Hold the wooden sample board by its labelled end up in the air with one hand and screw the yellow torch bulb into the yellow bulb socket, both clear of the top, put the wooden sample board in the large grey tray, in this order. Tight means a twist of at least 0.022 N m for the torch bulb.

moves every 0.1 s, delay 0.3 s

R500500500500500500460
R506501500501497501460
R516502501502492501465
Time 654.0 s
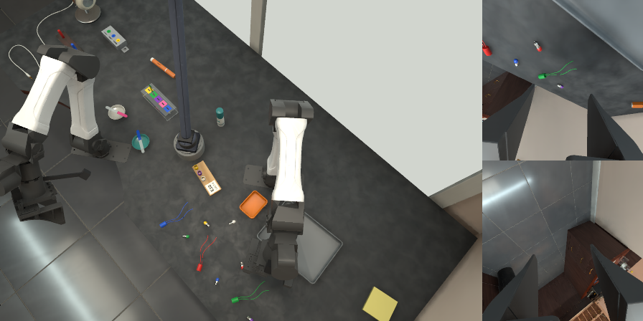C570 R371748295490580440563458434075 L520749265480588456596508472075

R528504501504487502500
R538506501505482504500
R547507502506477506500
R553508502507473507500
R558508501507471508500
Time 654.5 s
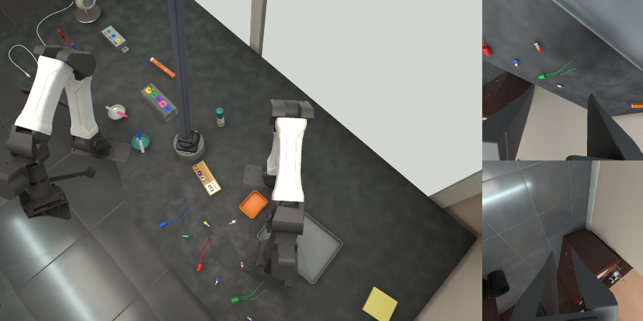C570 R379749295496581441571461442024 L520749265480588456596508472075

R561507500506470508500
R562507500506469508500
R561507500505469509500
R560508501504469509500
R561508502504468509500
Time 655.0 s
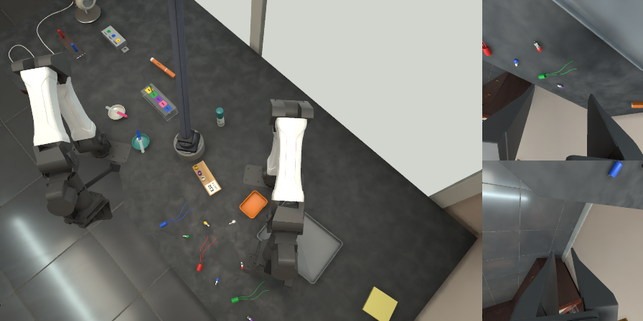C570 R407753295514587452594474479024 L520749265480588456596508472075

R562509502504468510500
R561510503503468510500
R560511504503468510500
R556510503503470509500
R550509503502473508500
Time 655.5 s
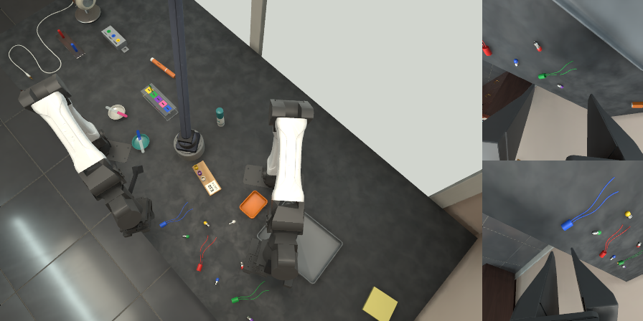C570 R437757296523592468595486529024 L520749265480588456596508472075

R545509504502475507500
R539509505502479507500
R533508505502482506500
R527506504502485505500
R521505503501488504500
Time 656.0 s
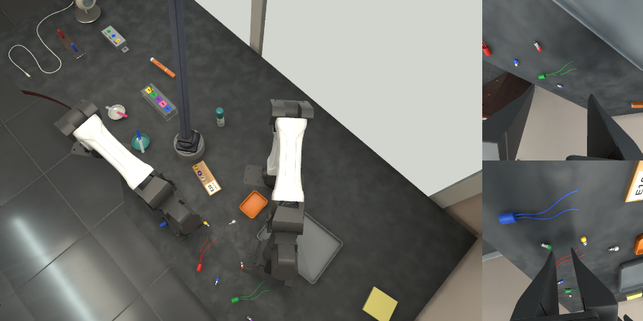C570 R462761296523595480573496568024 L520749265480588456596508472075

R514505503501492502500
R507504503
hold
hold
R502504502
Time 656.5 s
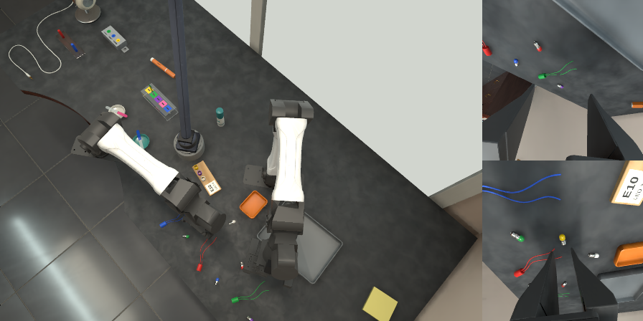C570 R473762297521597485559500580024 L520749265480588456596508472075

R503510500501500501500
R504516497501501501500
R505520495500502501500
R506522494500503501500
R503521494
R502520496500502501500
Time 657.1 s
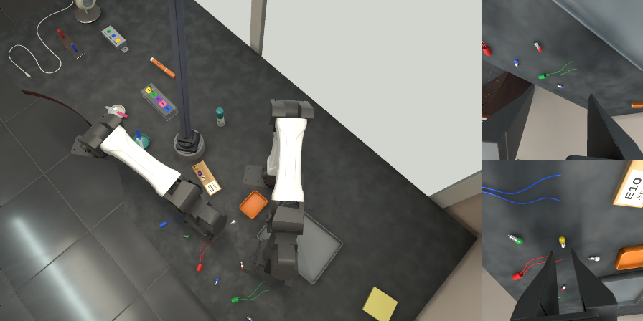C570 R473765297520597485560500580024 L520749265480588456596508472075

R500517497
R499516497500502501500
R498513498
hold
R497509498
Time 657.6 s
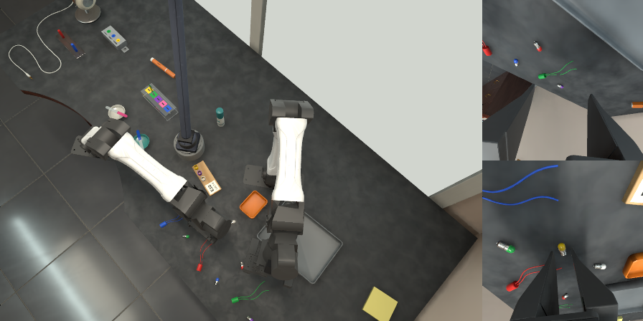C570 R475771295520597484562500579024 L520749265480588456596508472075

hold
hold
R497510498500502501500
R497512498
R497512498
R498511497500502501500
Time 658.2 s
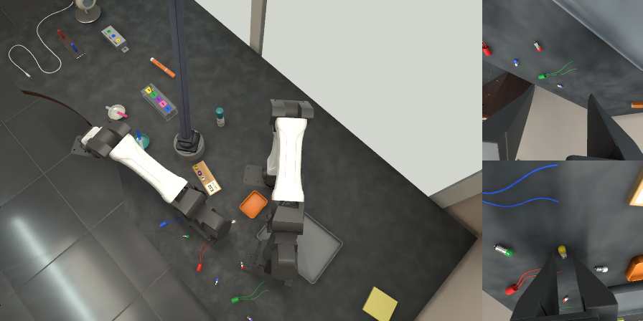C570 R475772295520597484562500579024 L520749265480588456596508472075

hold
R497512497
R497513498
R497514498
hold
R497514498500502502484
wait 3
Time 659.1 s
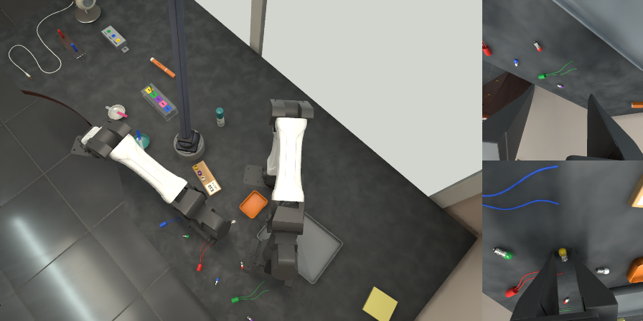C570 R475773295520597484562500578024 L520749265480588456596508472075

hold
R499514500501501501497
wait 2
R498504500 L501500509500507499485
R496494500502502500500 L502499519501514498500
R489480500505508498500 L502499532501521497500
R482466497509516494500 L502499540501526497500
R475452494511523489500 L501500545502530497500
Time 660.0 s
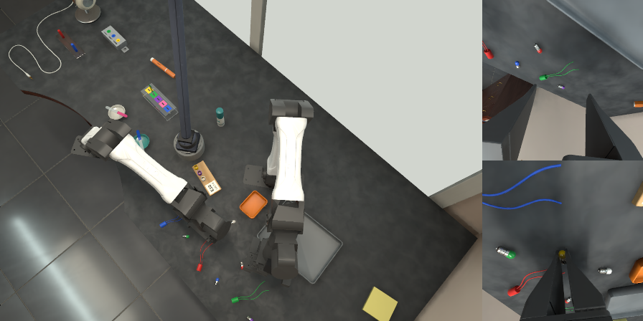C570 R474773294519597483563501578009 L520749266478588457594507466061

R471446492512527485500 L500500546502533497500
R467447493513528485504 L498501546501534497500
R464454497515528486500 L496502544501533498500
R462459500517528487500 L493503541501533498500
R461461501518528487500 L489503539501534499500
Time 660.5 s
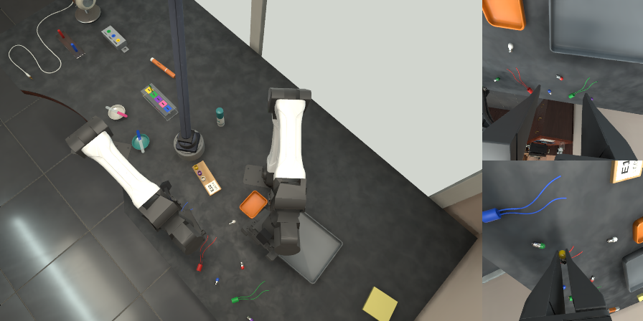C570 R463758292528596493583480553010 L521748285467590472568502427060

R462460500517527486500 L484505537501534499500
R464459500515527485500 L481507535501534500500
R467461500513524485500 L478508532501534500500
R470466501512522487500 L476509529500534500500
R473471501512519488500 L471511527500534500500
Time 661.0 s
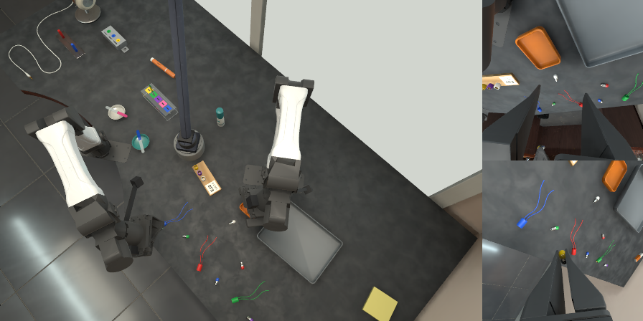C570 R446740288548588499588452502009 L516749303461592493519501402060

R476475502510516489500 L468513524500533500500
R481480502508512491500 L465514519500532500500
R485484503506509494500 L463515516500532500500
R491489503504506496500 L464517513501530500500
L465517512501528500500
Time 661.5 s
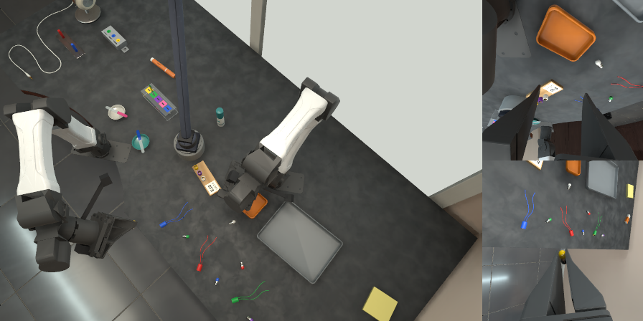C570 R432726286563577495572439467009 L502753315462591515462500408060

L469515509501524501500
L473511507501521501500
L476505505500517503500
L479502504500513503500
L486501502500508503500
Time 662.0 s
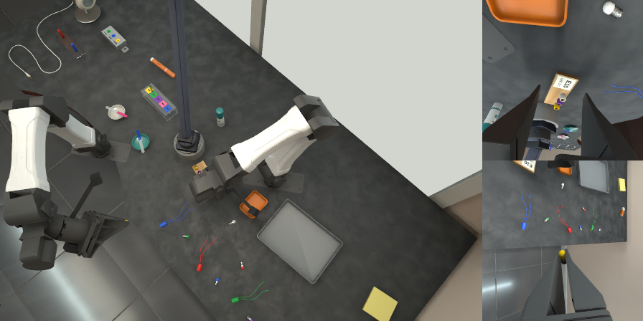C570 R430723286566575494567438460009 L486761321473591532425501434060

L491500501
L494498501501502502500
hold
hold
L495504504501500501500
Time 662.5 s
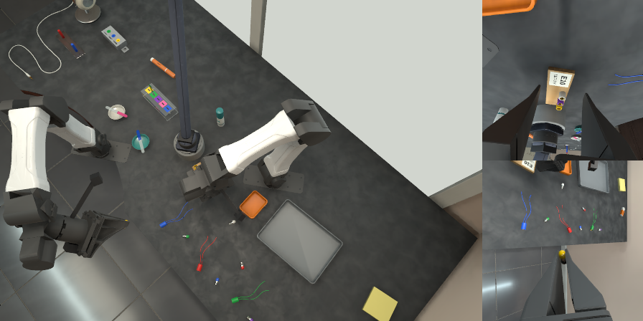C570 R430723286566575494567438460009 L481763322477591535416500445060

L495510507503499501500
L497516509504498500500
L501519510504498499500
L502518510504498499500
L502515509
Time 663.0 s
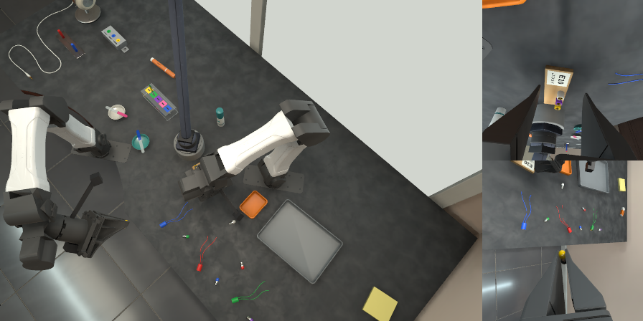C570 R430723286566575494567438460009 L479764323475590536417500445060

L500513507502499499500
L500511506
L500507504
hold
hold
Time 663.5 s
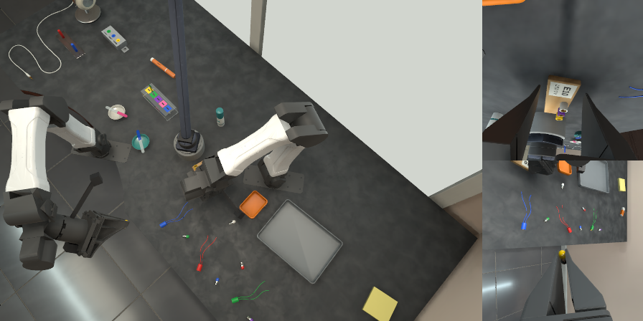C570 R430723286566575494567438460009 L479771326475589538418502443060

L500505503
L500506503
L501506503
L501506502501501499500
L501506502
L500506503
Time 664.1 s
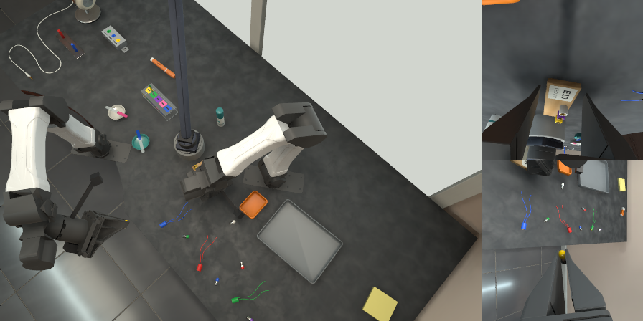C570 R430723286566575494567438460009 L479772326475589538418502443060

L500505503
L500505502
hold
L500505502501501500460
L500505502501501500460
L502505503501501500460
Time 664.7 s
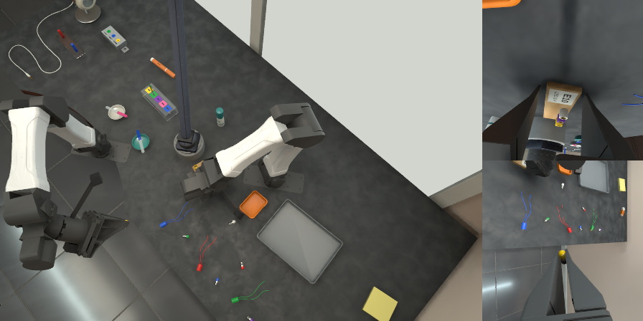C570 R430723286566575494567438460009 L479774326476589539418503443060

L502505503501501500490
L502505503501501499490
L502505503501501499490
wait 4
R493496500502501499500 L502495502
R486495496502502498500 L502486499500499499500
R481494492502502498500 L500476489497493498500
R481495490502502498500 L496469476493486498500
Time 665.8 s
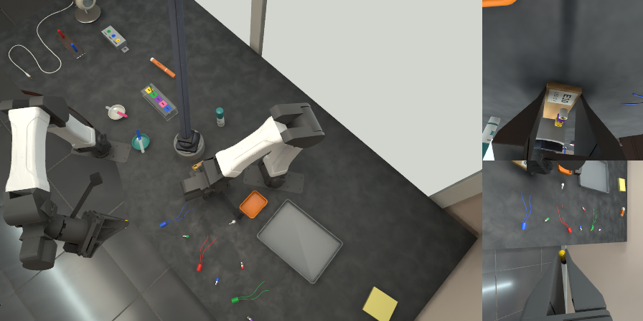C570 R429723286566575494567438460009 L479774326476589538418502443043

R484497490 L497468464490478497500
R488498493501501498500 L501471458488472495500
R493498496 L505473455487470494500
R496498498501500499500 L507474453487469494500
L509475452487469495500
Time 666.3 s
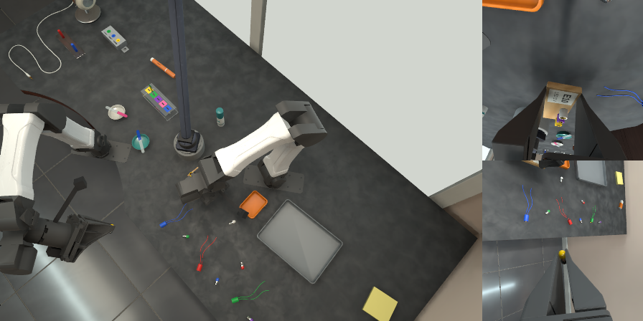C570 R421722282567574493565438456009 L480763317475593526432503427043

L509476452486469496500
R500499499 L509476452485470497500
L507476452483472499500
L500478450480474502500
L490480448477476505500
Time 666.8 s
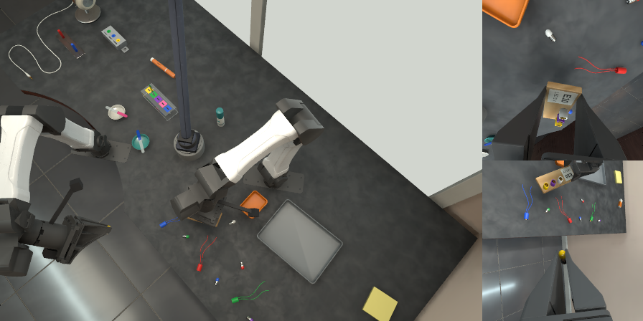C570 R420721282567574493564437456009 L483752294478597491476486404043

L476483448474481508500
L464485450472487511500
L453490459472495513500
L445495472473501514500
L445501488476505513500
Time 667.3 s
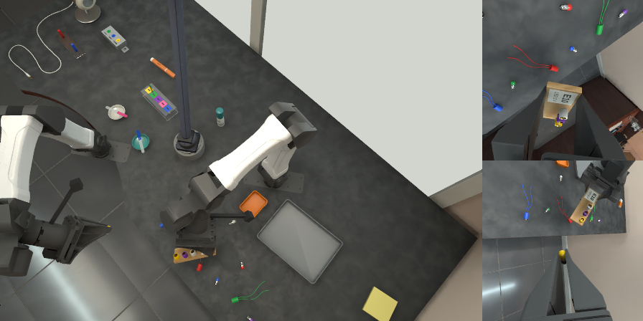C570 R420721282567574493564437456009 L480744271483586451514453413043

L447504498479507511500
L455504507482507509500
L460502511483507509500
L468500514486507508500
L475499514489506507500
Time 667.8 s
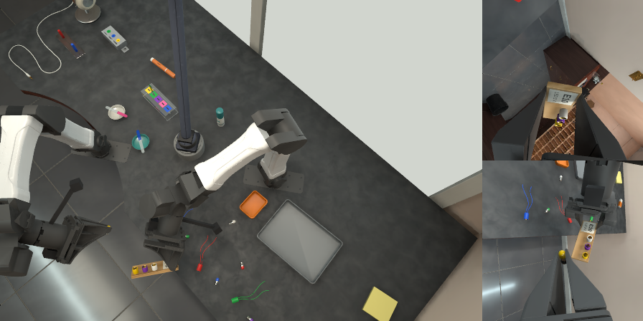C570 R420721282567574493564437456009 L454742262463554424525427436043

L482500513491504506500
L487501511493503504500
L493502506
hold
hold
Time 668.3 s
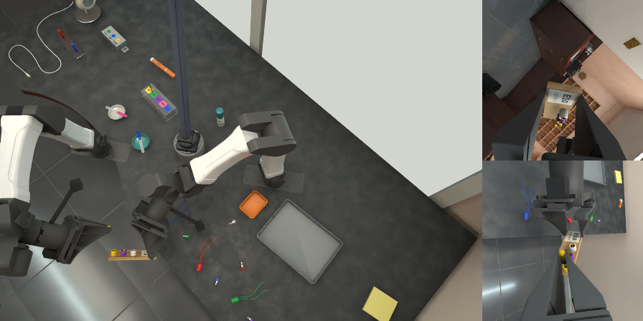C570 R420721282567574493564437456009 L440741269450533420530420448043

R500506497502498497500
R500513495503496496500
R500518493504494495500
R500517493504494495500
R500514492504496496500 L500501500
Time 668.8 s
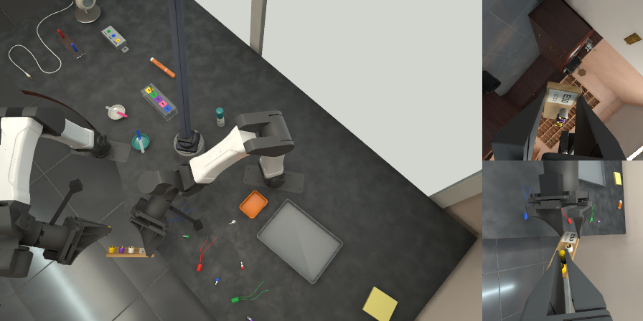C570 R420723281569573495564437456009 L439741270448531420530420449043

R500510491502498497500
R500506491
R499504492
hold
hold
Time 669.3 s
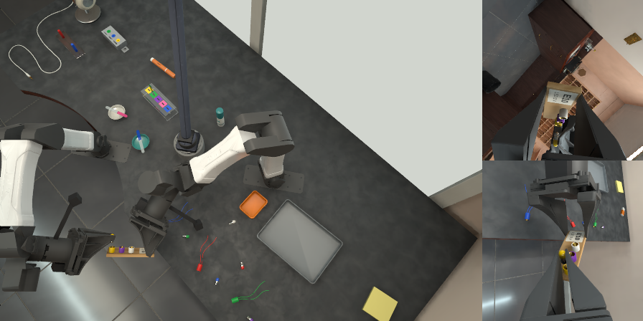C570 R420730278572569503564436457009 L439741270448531420530420449043

R500500497
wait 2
R501501497500499499500
R502501496
R502501496500499499500
R502501496
R502502496
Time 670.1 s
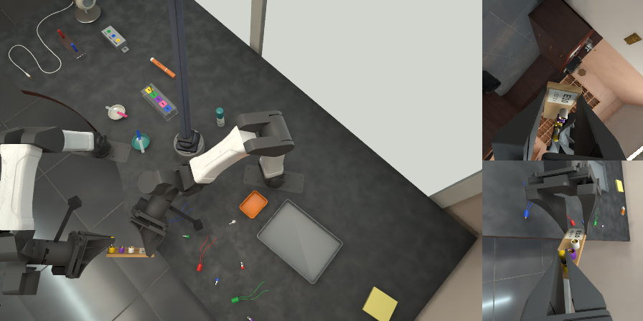C570 R420731277572569504564436458009 L439741270448531420530420449043

R502502497501499499500
R501502497
R502503496
hold
hold
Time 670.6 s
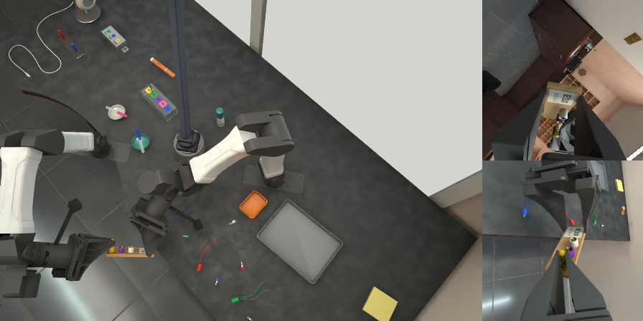C570 R421731276572569504564436458009 L439741270448531420530420449043

hold
R501502498498501496500
R501501499496503492500
R502500500496506487500
R501498501497508484500
R500497501497509483500
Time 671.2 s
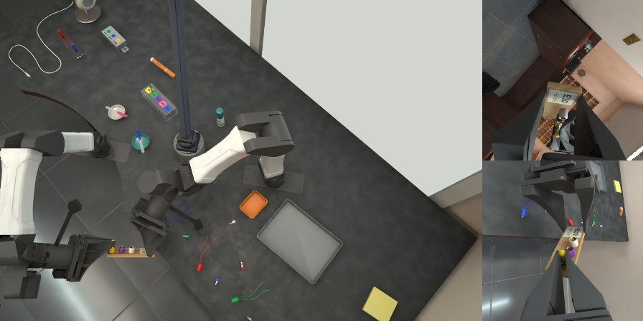C570 R421732275574567503561433458009 L440741269449532420530419449043

R500497501497509483500
R499497502497510483500
R499497502497510483500
R498497503498509484500
R498497503498508485500
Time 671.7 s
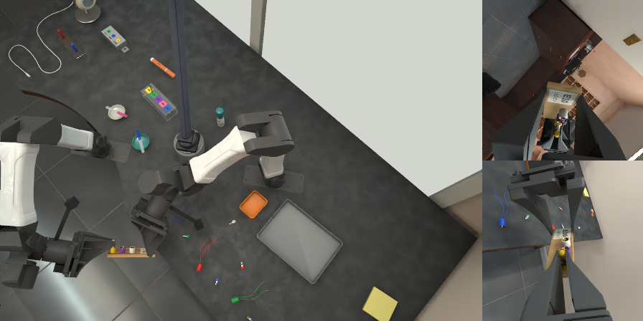C570 R421732274589544489535419454009 L440742270449532420530419449043

R497496503498507487500
R497496505498505490500
R497496505499502493500
R497496505499500496500
R498496505
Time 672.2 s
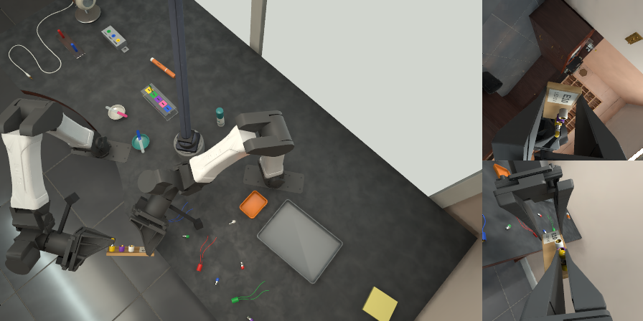C570 R421732274594522475508412453009 L439742270449532420529419449043

hold
R500500500500500500500
hold
hold
hold
R499499500500500500519
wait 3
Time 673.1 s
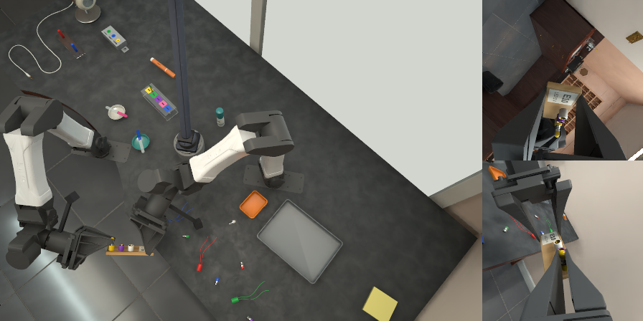C570 R421732274595519474504412453009 L439742270448532421529419449043

hold
R500498499499501506500
R500497500499503515500
R499495499498505526500
R501494500496505534500
R502494501494504538500
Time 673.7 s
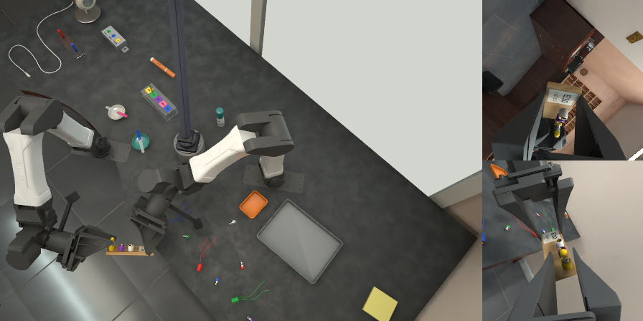C570 R421732274593524473508413452028 L439742270448532421529419449043

R501496502493504539500
R499496501492503538500
R498496500490501538500
R498495500488498538500
R499494500486495538500
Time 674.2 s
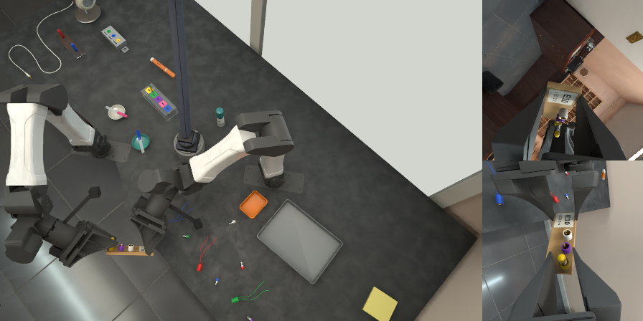C570 R421733275563569464552428454028 L439742270448532421529419449043

R499494500486493536500
R499494501487491535500
R498496501493486535500
R499498501500483535500
R500500500504483533500
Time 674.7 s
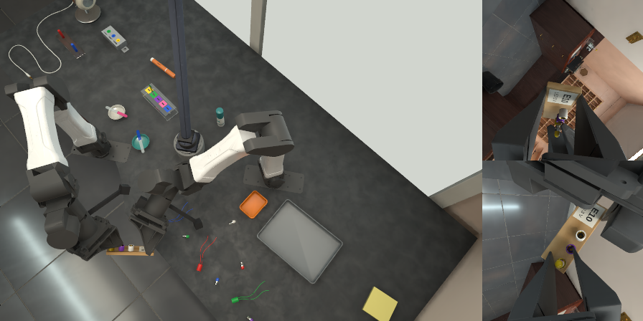C570 R421733274515585450589466470028 L439742270448532421529419449043

R500501501505484530500
R501500500504487524500
R502500499503490517500
R503499498501493510500
R504500500
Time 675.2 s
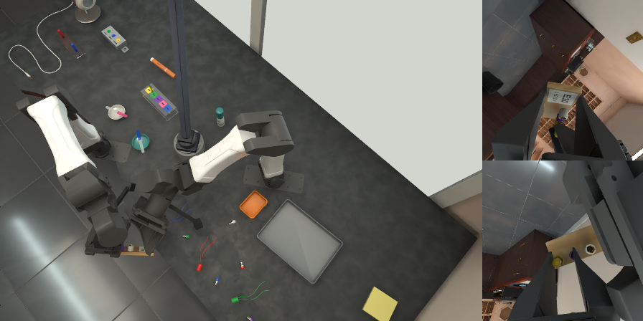C570 R420733275482584449598518495028 L439742270448532421529419449043

hold
hold
R501497501501497500500
R498493501500496499500
R496489502
